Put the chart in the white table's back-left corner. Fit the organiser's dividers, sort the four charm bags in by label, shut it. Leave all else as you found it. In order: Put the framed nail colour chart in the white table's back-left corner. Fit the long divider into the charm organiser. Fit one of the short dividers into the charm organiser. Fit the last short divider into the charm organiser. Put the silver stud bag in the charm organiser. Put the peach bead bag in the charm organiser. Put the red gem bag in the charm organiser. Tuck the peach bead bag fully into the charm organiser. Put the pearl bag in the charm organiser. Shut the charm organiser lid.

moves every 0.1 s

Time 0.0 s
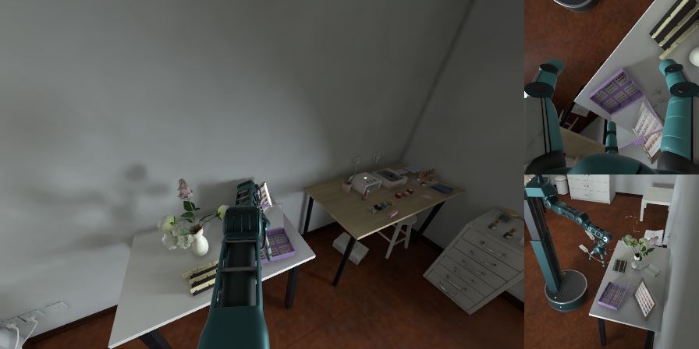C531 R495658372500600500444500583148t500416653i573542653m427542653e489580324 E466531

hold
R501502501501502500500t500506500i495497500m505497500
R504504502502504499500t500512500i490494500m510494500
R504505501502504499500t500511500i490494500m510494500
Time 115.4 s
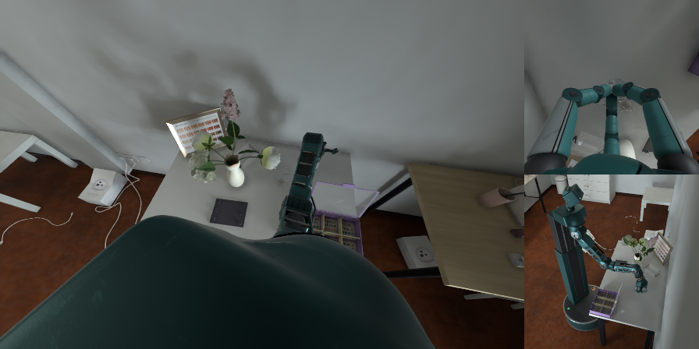C558 R556674372500600499443499418003t500490650i509505650m491505650e526627297 E538558

R525458477499514500500
R525458476499514499500
R525458475499514499500
R524458474500514499500
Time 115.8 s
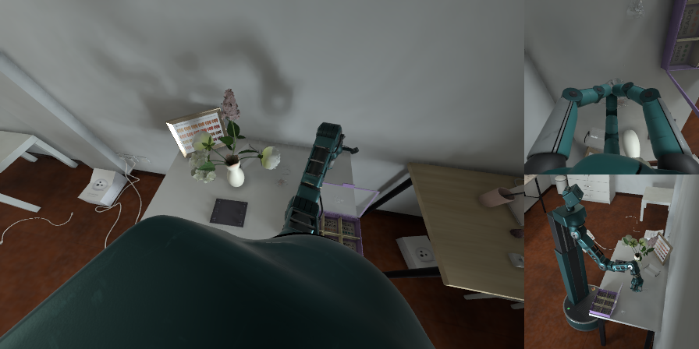C558 R567657363501600498428499431003t500490650i509505650m491505650e531626296 E538558

R523458472500514498500
R521460470500514498500
R520461468500514497500
R519464464500514497500
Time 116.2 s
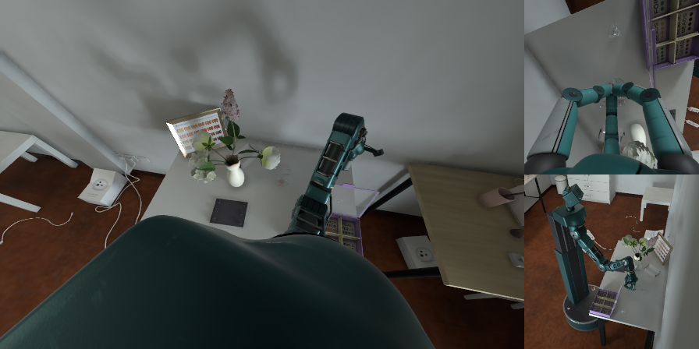C558 R576640350504600499415503447003t500490650i509505650m491505650e536624296 E538558

R518467461499515497500
R517475456499517497500
R515486453498518497500
R513503451498519498500
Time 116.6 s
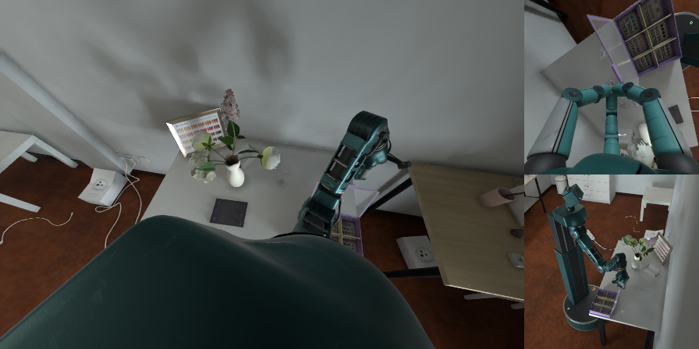C558 R583630333508600498405507468003t500490650i509505650m491505650e540625293 E538558

R512517453498520499500
R511529456498521500500
R510535460499521501500
R509539464500521502500
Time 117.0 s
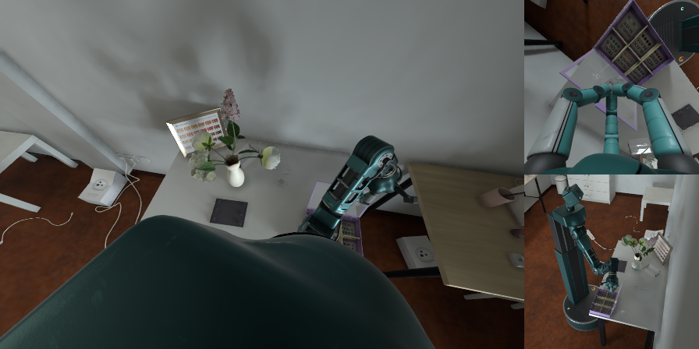C558 R588640314506600495400506497003t500490650i509505650m491505650e539632282 E538558

R508541466501521502500
R507544467501521502500
R506544468501521502500
R505544470502522501500
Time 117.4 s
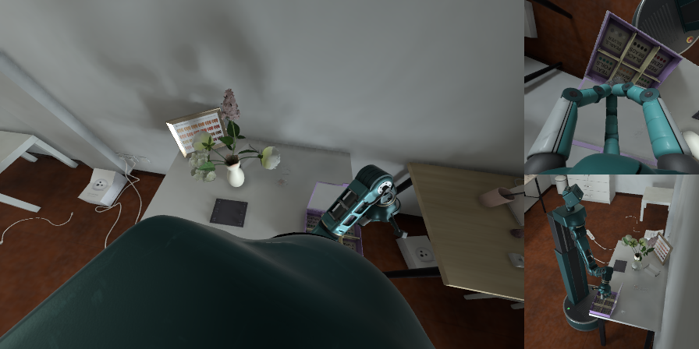C558 R591658300501600495404503528003t500490650i509505650m491505650e535639270 E538558

R504544471502522501500
R504544471502521500500
R504541473502520500500
R503533478502516499500
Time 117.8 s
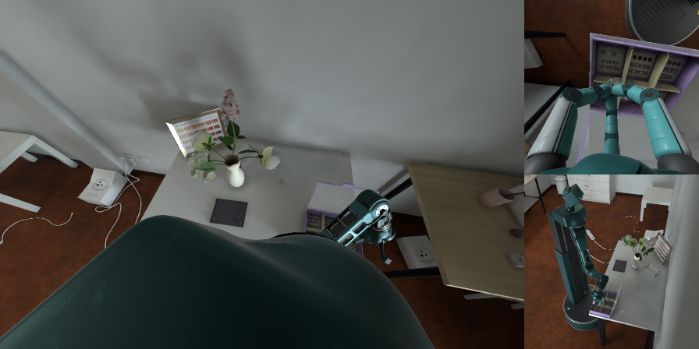C558 R593676288499600499417500556003t500490650i509505650m491505650e531643261 E538558

R502523484501512499500
R500512492
R500504498500502500500
hold
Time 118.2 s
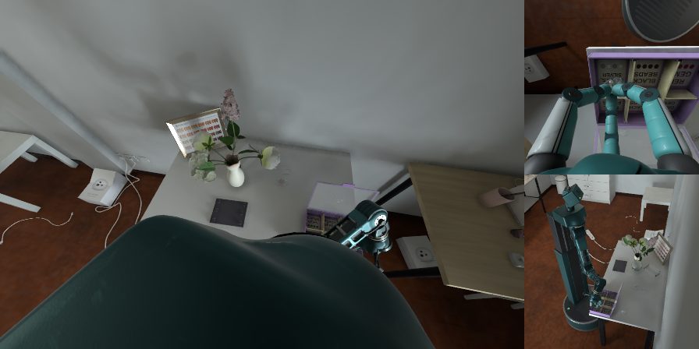C558 R594682284500600500424500565003t500490650i509505650m491505650e529644258 E538558

hold
hold
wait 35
R499508499
R499516499
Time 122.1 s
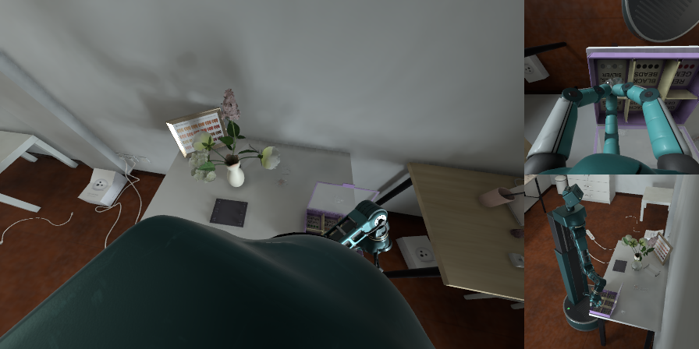C558 R594683284500600500424500565003t500490650i509505650m491505650e529644258 E538558

R499521499
R500522499
R500520499
R500515500
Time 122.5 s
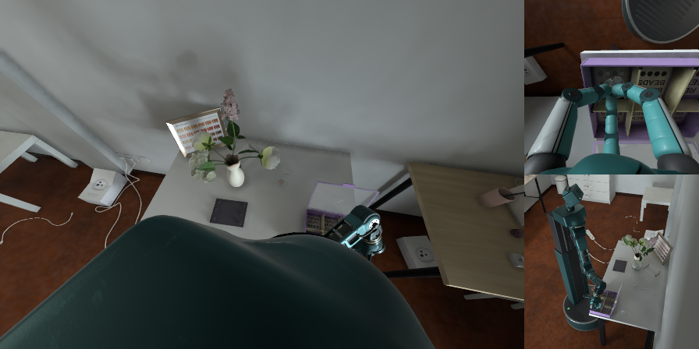C558 R593692284499600500424500565003t500490650i509505650m492505650e527645257 E538558

R500508500
R500503500
hold
hold
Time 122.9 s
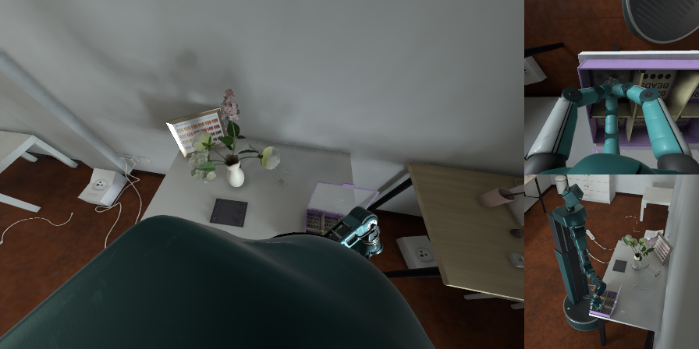C558 R593694284500600500424500565002t500490650i508505650m492505650e527645257 E538558

hold
hold
R500499500t500496501i503502501m497502501
R500497500t500490502i509505502m491505502
R500495500t500487502i512507503m488507503
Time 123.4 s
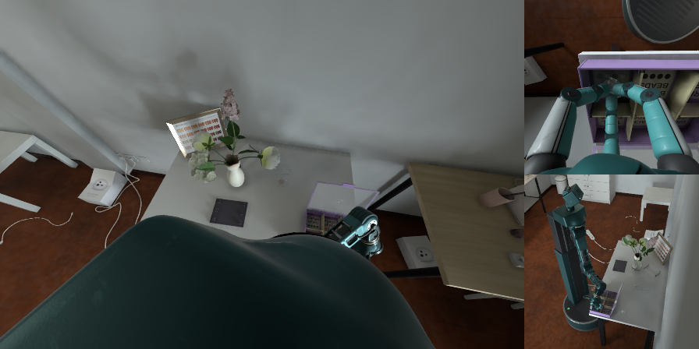C558 R593694284500600500424500565009t500486651i511506651m489506651e527645257 E538558

R500493500i509505502
R500491500m495503501
R500490500i502501500
R500488500
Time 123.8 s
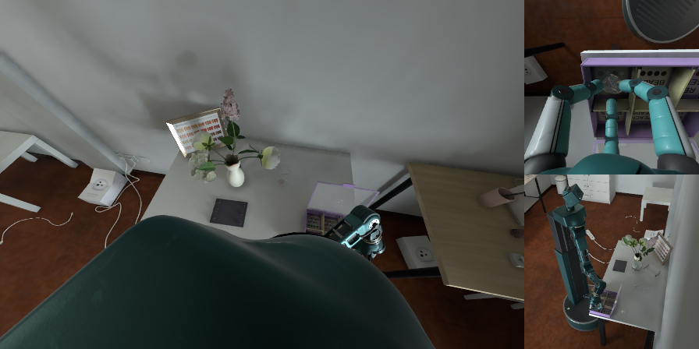C558 R593690284500600500424500565029t500477653i520511653m480511653e527644257 E538558

R500487500
R500485501
R500486500
R500487500
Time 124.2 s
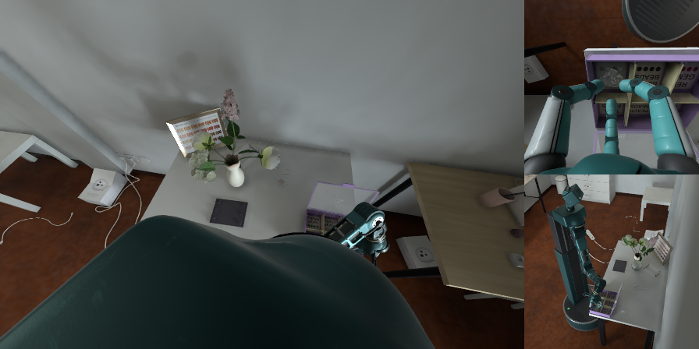C558 R593685284500600500424500565030t500477653i520512653m480512653e528644258 E538558

R500490500
R500493500
R500496500
hold
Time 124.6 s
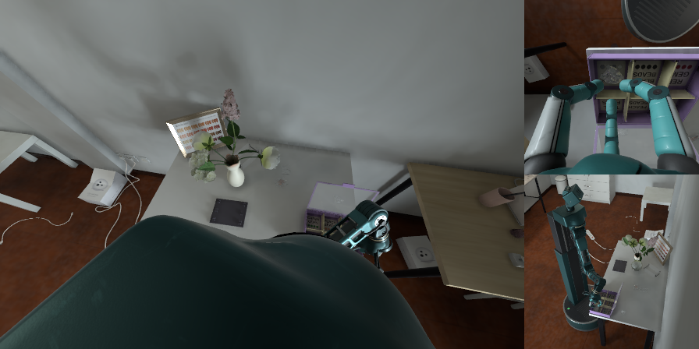C558 R593681284500600500424500565030t500477653i520512653m480512653e529644258 E538558

hold
hold
R506492506501497498500t500496500i503502500m497502500
R514482513501494496500
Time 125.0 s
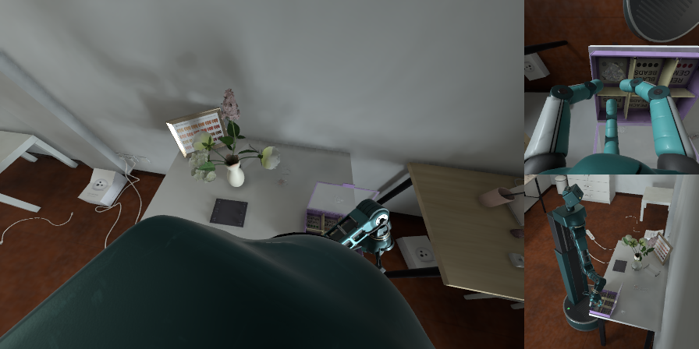C558 R595679285502600501422501562033t500475653i521512653m479512653e530644259 E538558

R522471520502491495500
R527465525502488494500
R530460529503486492500
R530458531503486492500
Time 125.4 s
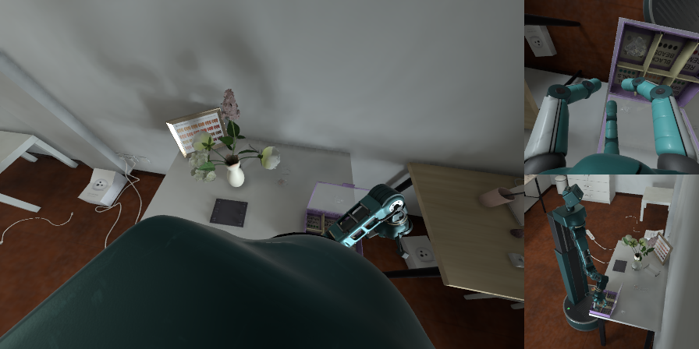C558 R606664296511599505413507548037t500473653i523513653m477513653e537640265 E538558

R528458532502485492500
R526459534502484492500
R522461538502483492500
R518463543502481492500
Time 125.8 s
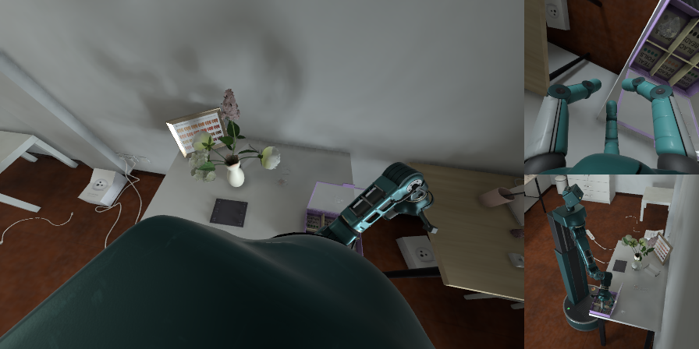C558 R617647312519597511405516526037t500473653i523513653m477513653e546633274 E538558

R509469548501478494500
R499477553500477496500
R486489554499477498500
R475499553499477501500
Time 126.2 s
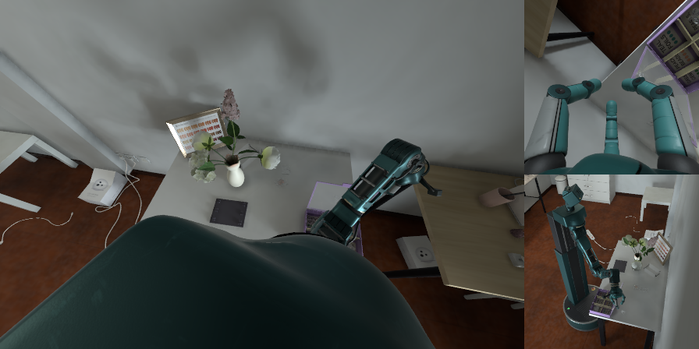C558 R614640334519597517402520494037t500473653i523513653m477513653e549626284 E538558

R467508548499478503500
R463515542499480504500
R458521536499482506500
R456524532499483507500
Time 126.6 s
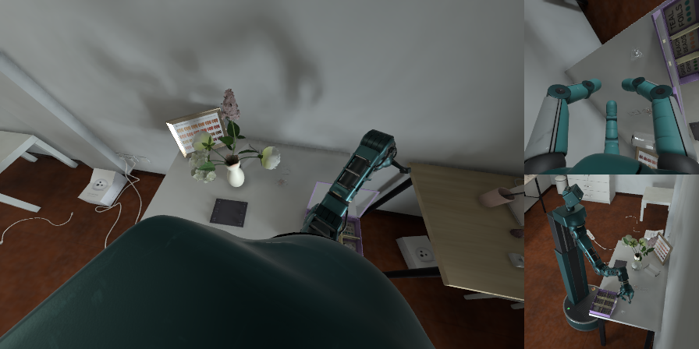C558 R598646351507598518407513466037t500473653i523513653m477513653e544626289 E538558

R454527526500485508500
R453529522500487508500
R452530518500487509500
R451531515500488509500
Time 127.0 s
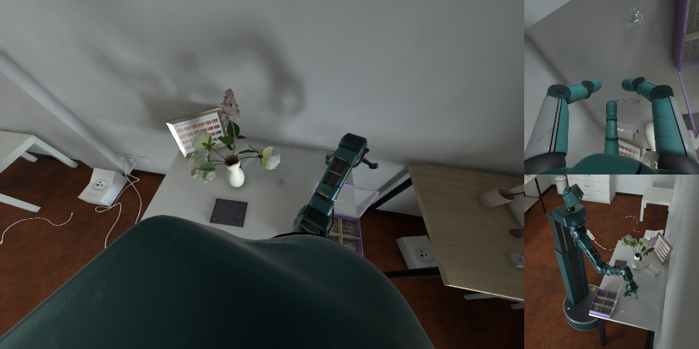C558 R577659359492598517415502448037t500473653i523513653m477513653e537629289 E538558

R451531512500489509500
R450531510500489510500
R449531508500489510500
R450530507500490510500
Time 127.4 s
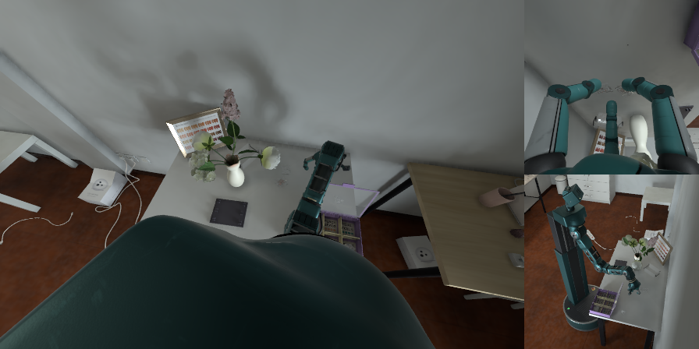C558 R555672363476596514424491435037t500473653i523513653m477513653e530633287 E538558

R449530506500490510500
R449529505501490510500
R450529504501490510500
R454527503501491509500
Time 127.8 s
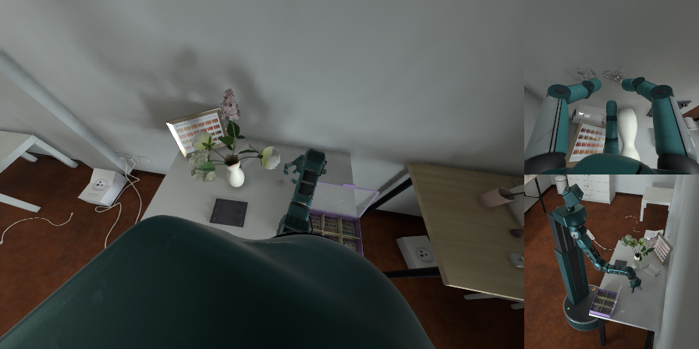C558 R534684365461592509437481425037t500473653i523513653m477513653e524636285 E538558

R464521502501494507500
R474514502501496505500
R487507501500498503500
hold
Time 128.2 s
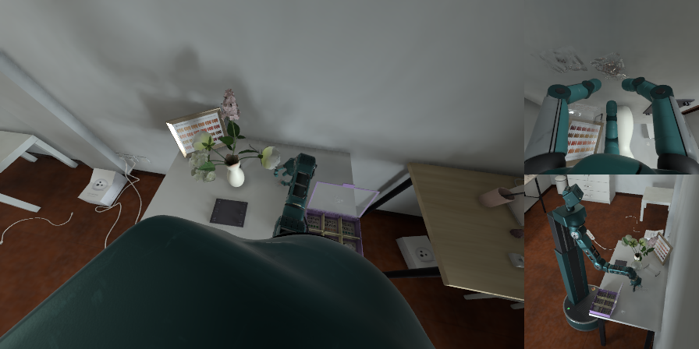C558 R524689365455589507442477422037t500473653i523513653m477513653e521637284 E538558

hold
hold
R500500500
hold
R498504500
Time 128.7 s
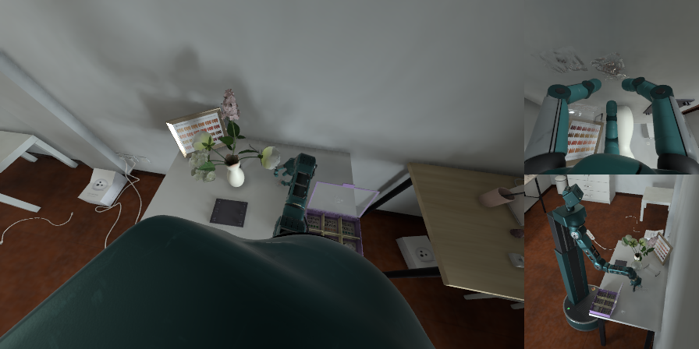C558 R524689365455589507442477422037t500473653i523513653m477513653e521637284 E538558

R496510500
R495514500
R496515500
R497513500
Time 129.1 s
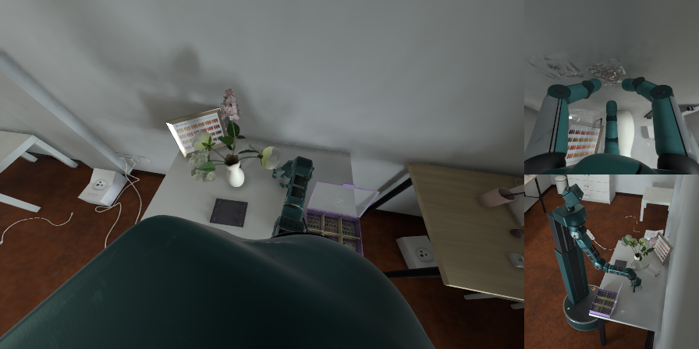C558 R523695365455589507442477422037t500473653i523513653m477513653e520637284 E538558

R499511500
R500507500
hold
R500501500
hold
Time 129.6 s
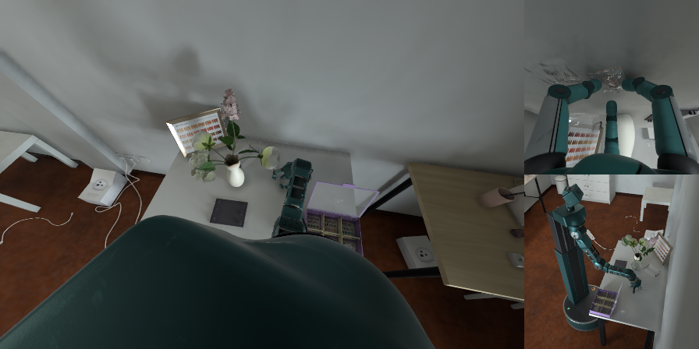C558 R523697365455589507442477422036t500474652i523513653m477513653e520637284 E538558

hold
hold
R500501500t500503500i496498500m504498500
R501501500t500509500i492495500m509495500
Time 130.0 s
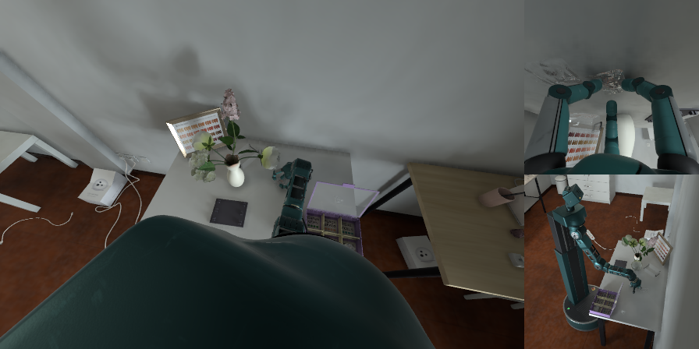C558 R523697365455589507442477422033t500476652i522512653m479512653e520637284 E538558

Rt500511500i489494500m511494500
R502501500t500511501i490494500m510494500
Rt500503499i495497498m505497498
Rt500505498i493496497m507496497
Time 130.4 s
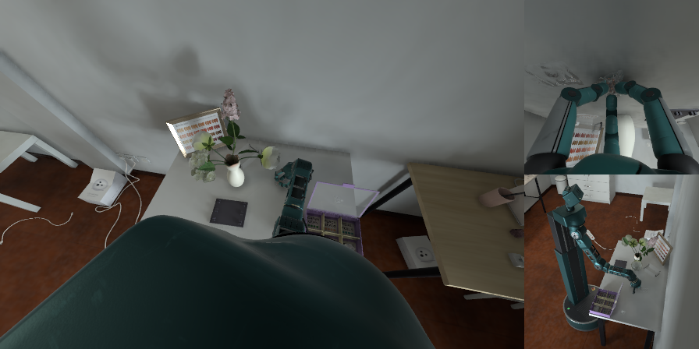C558 R523697365455589507442477422011t500485652i512507652m489507652e521637284 E538558

R501501500t500505497i492496496m507496496
R502501500m506497498
R502500500
Rt500503499
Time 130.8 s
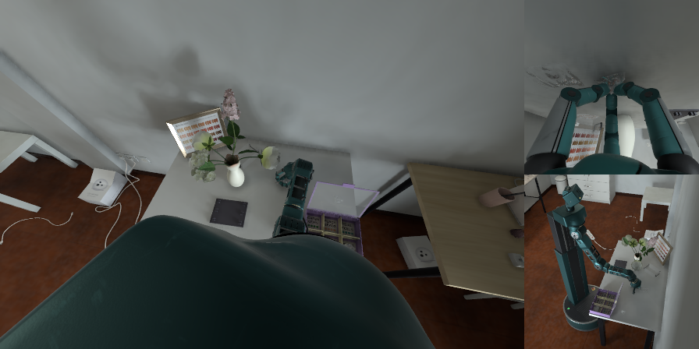C558 R524697365455589507442477422006t500488651i510506651m491505651e521636284 E538558

R501500499
R502501499
hold
hold
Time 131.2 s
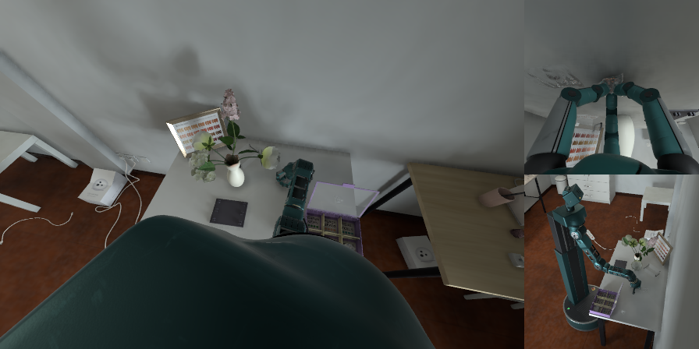C558 R524698365455589507442477422006t500488652i510506651m492505651e521637284 E538558

hold
hold
R500495500
R500489500
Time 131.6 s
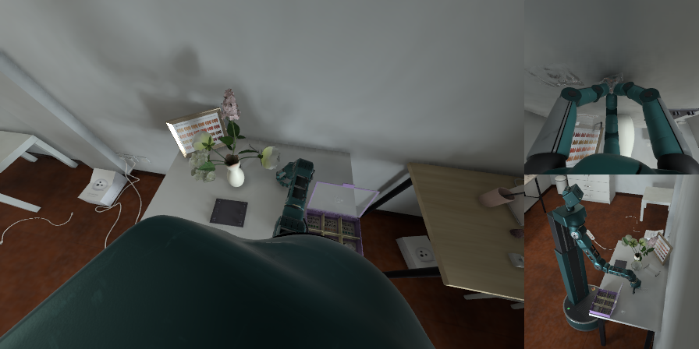C558 R524696365455589507442477422005t500488652i510506651m492505651e521637284 E538558

R504484499
R507481499
R508482499
R507485499
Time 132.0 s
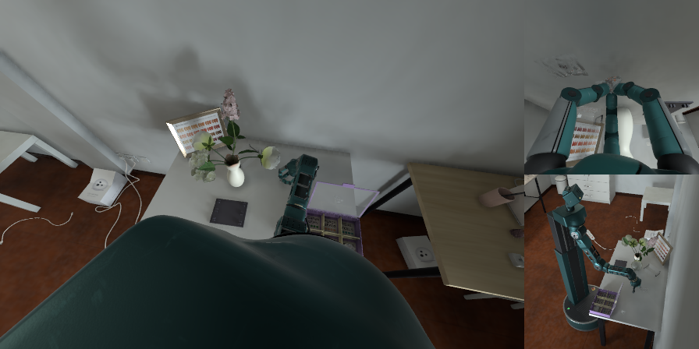C558 R527689364455589507442477422005t500488652i510506652m492505651e522637284 E538558

R504491499
hold
hold
hold
hold
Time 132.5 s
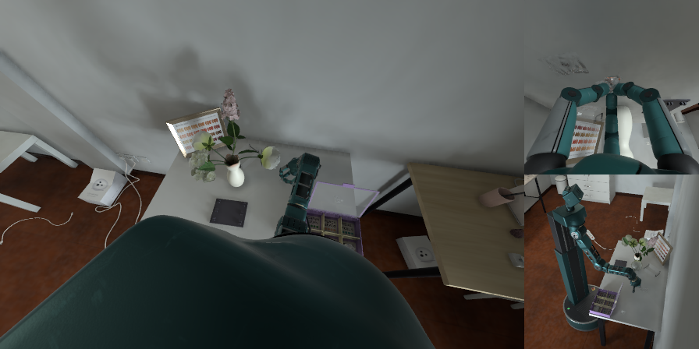C558 R528688364455589507442477422005t500488652i510506651m492505651e522636284 E538558

hold
hold
hold
hold
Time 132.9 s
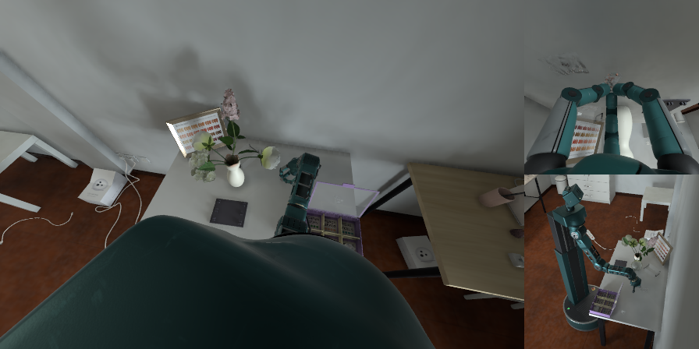C558 R528688364455589507442477422004t500488651i509505651m492504651e522636284 E538558

hold
hold
hold
hold
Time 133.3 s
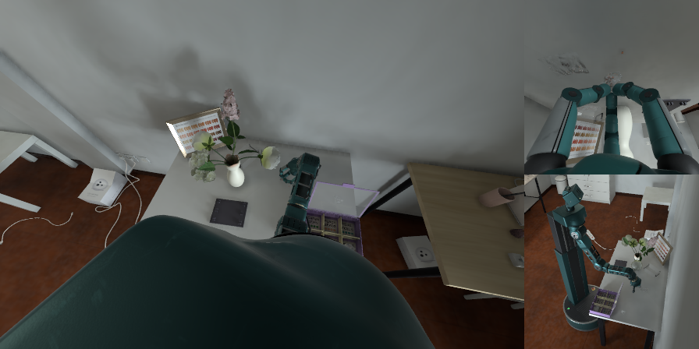C558 R528688364455589507442477422004t500489651i509505651m492504651e522636284 E538558

hold
hold
hold
hold
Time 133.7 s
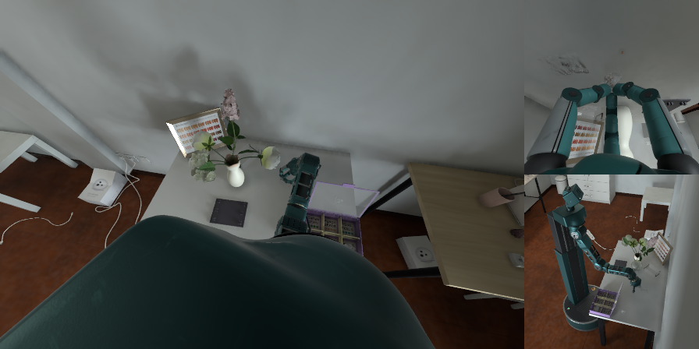C558 R528688364455589507442477422004t500489651i509505651m492504651e522636284 E538558

hold
hold
hold
hold
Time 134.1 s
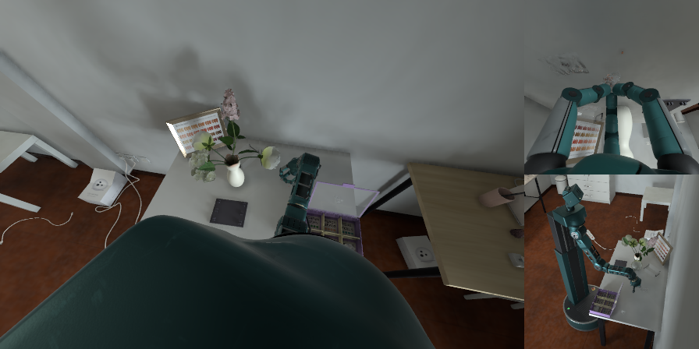C558 R528688364455589507442477422004t500489651i509505651m492504651e522636284 E538558

hold
hold
hold
hold
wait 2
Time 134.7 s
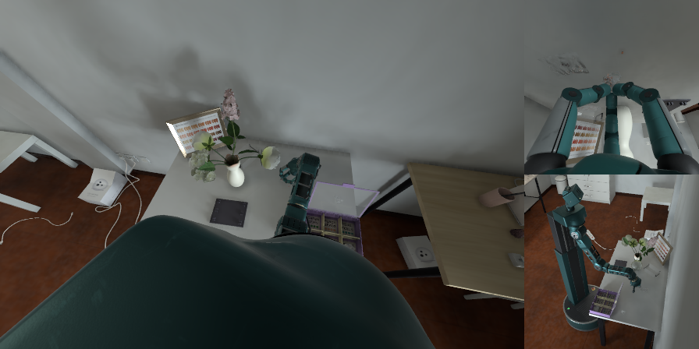C558 R528688364455589507442477422004t500489651i509505651m492505651e522636284 E538558

hold
hold
hold
hold
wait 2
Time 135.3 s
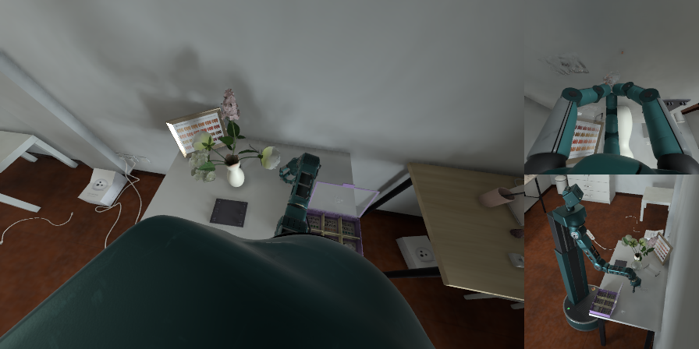C558 R528688364455589507442477422004t500490651i509505651m492505651e522636284 E538558

hold
hold
hold
hold
hold
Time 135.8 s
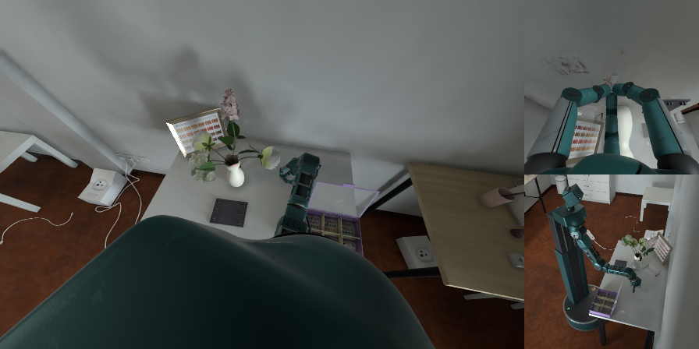C558 R528688364455589507442477422004t500490651i509505651m492505651e522636284 E538558

hold
hold
hold
hold
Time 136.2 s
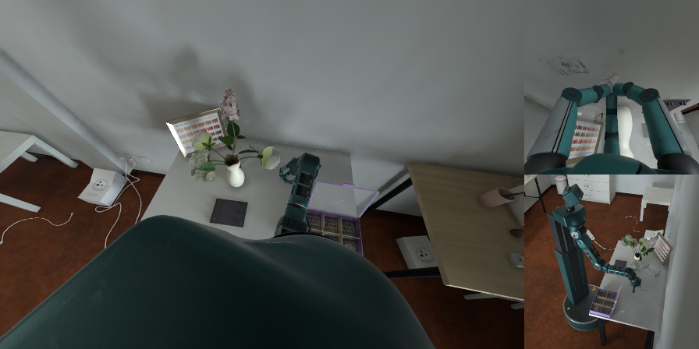C558 R528688364455589507442477422003t500490651i509505651m492504651e522636284 E538558

hold
hold
hold
hold
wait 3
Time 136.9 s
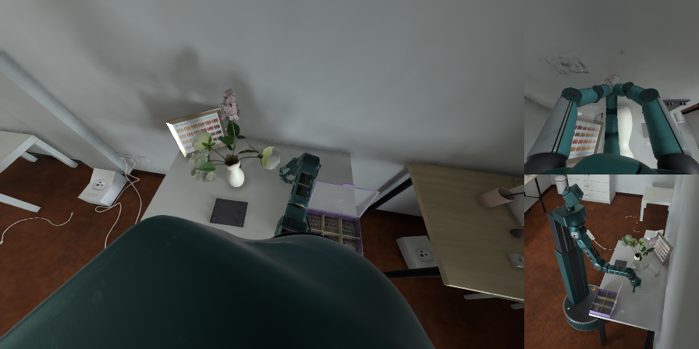C558 R528688364455589507442477422003t500489651i509505651m493504651e522636284 E538558

R504491495499499497500
R509481489498498494500
R514471481496498490500
R515464476495498488500
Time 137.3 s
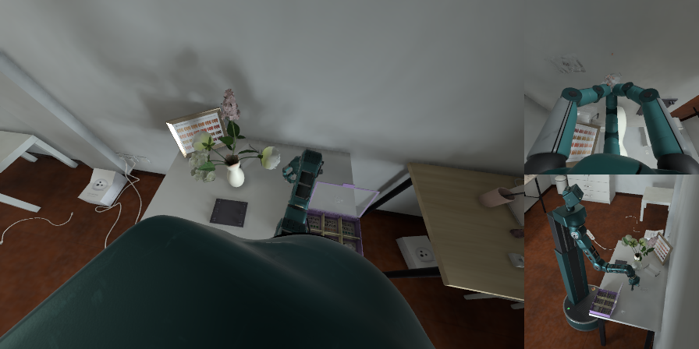C558 R532679359465594503441481421002t500489651i509505651m493504651e522637282 E538558

R513460472496498487500
R510459469498498488500
R506461464499500489500
R504463461501501491500
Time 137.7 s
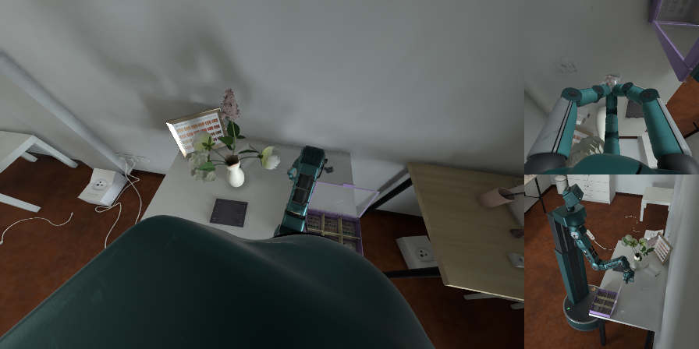C558 R537662345481598502439490421002t500489651i508505651m494504650e520639278 E538558

R502467458502503492500
R504470456503505493500
R510479455502508494500
R519490455500511495500
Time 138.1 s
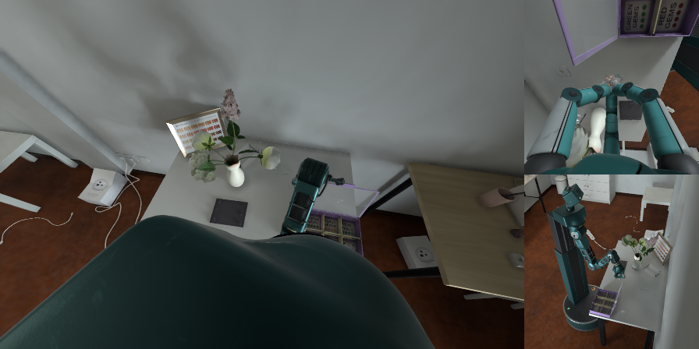C558 R540651327491599509432501427002t500489651i508505651m494504650e518643270 E538558

R528506461498513496500
R534519468496514498500
R538528475495515499500
R538531480495515499500
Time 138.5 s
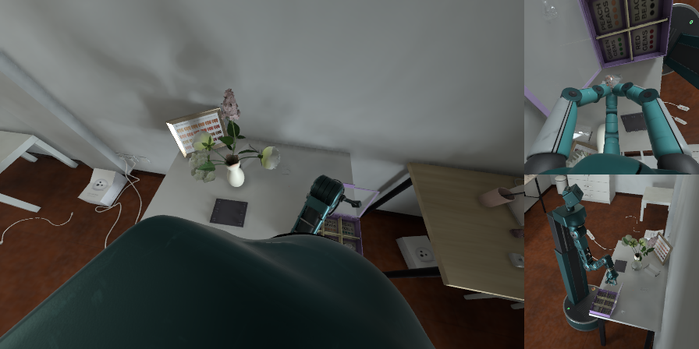C558 R555660315495600505418499443002t500489651i508505651m494504650e518646260 E538558

R538533484495514498500
R538534487496513498500
R537535490497513497500
R534534493498512497500
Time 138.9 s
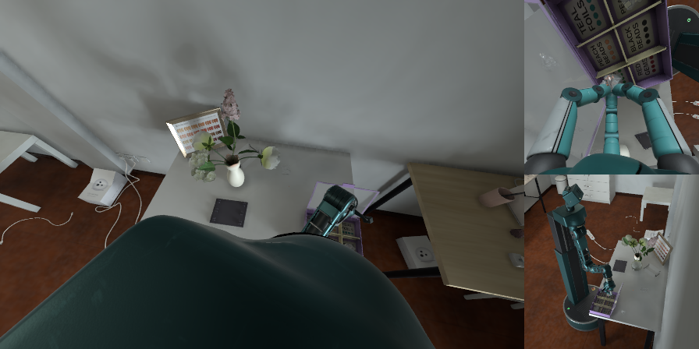C558 R570674309498600500409498459002t500489651i508505651m494504650e519646256 E538558

R527528496499509497500
R519520499500506498500
R510511500
hold
